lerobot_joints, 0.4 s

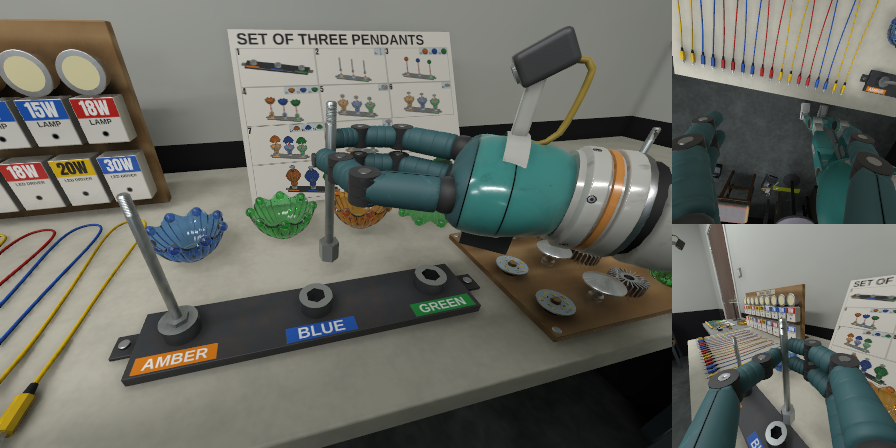R joints 2 42 -20 134 48 -14 78, 399 -95 167, 70 72 1, 72 -70 -1, 3, tips 0 -10 145, 12 11 146, -12 11 147. L joints 11 125 10 117 -55 82 -55, 335 372 292, 0 0 -100, 7 -100 0, 126, tips 0 75 145, 12 -74 147, -12 -74 147. Torso joints 470. Base. Head -18 32. Camera 193 -27 241, 80 -26 -53, -31 -95 0
{"right_j1.pos": 2.2, "right_j2.pos": 41.7, "right_j3.pos": -20.1, "right_j4.pos": 134.3, "right_j5.pos": 48.2, "right_j6.pos": -14.0, "right_j7.pos": 77.6, "right_grip.pos": 2, "right_thumb_x.pos": 0.0, "right_thumb_y.pos": -9.6, "right_thumb_z.pos": 145.4, "right_index_x.pos": 11.5, "right_index_y.pos": 10.6, "right_index_z.pos": 146.4, "right_middle_x.pos": -11.5, "right_middle_y.pos": 10.5, "right_middle_z.pos": 146.8, "left_j1.pos": 11.1, "left_j2.pos": 124.8, "left_j3.pos": 10.1, "left_j4.pos": 116.6, "left_j5.pos": -55.2, "left_j6.pos": 82.0, "left_j7.pos": -55.2, "left_grip.pos": 100, "left_thumb_x.pos": 0.0, "left_thumb_y.pos": 75.1, "left_thumb_z.pos": 145.4, "left_index_x.pos": 11.5, "left_index_y.pos": -74.1, "left_index_z.pos": 146.5, "left_middle_x.pos": -11.5, "left_middle_y.pos": -74.1, "left_middle_z.pos": 146.5, "t1.pos": 469.8, "forward.pos": 0.0, "left.pos": 0.0, "turn_left.pos": 0.0, "pan.pos": -17.9, "tilt.pos": 32.3}

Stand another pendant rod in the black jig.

{"right_j1.pos": 0.8, "right_j2.pos": 38.0, "right_j3.pos": -24.2, "right_j4.pos": 132.5, "right_j5.pos": 45.0, "right_j6.pos": -12.5, "right_j7.pos": 74.7, "right_grip.pos": 0, "right_thumb_x.pos": 0.0, "right_thumb_y.pos": 1.4, "right_thumb_z.pos": 140.5, "right_index_x.pos": 11.5, "right_index_y.pos": 3.0, "right_index_z.pos": 143.2, "right_middle_x.pos": -11.5, "right_middle_y.pos": 2.2, "right_middle_z.pos": 143.3, "left_j1.pos": 11.1, "left_j2.pos": 124.8, "left_j3.pos": 10.1, "left_j4.pos": 116.6, "left_j5.pos": -55.3, "left_j6.pos": 82.1, "left_j7.pos": -55.2, "left_grip.pos": 100, "left_thumb_x.pos": 0.0, "left_thumb_y.pos": 75.1, "left_thumb_z.pos": 145.4, "left_index_x.pos": 11.5, "left_index_y.pos": -74.1, "left_index_z.pos": 146.5, "left_middle_x.pos": -11.5, "left_middle_y.pos": -74.1, "left_middle_z.pos": 146.5, "t1.pos": 469.7, "forward.pos": -0.1, "left.pos": 0.0, "turn_left.pos": 0.0, "pan.pos": -17.8, "tilt.pos": 32.3}
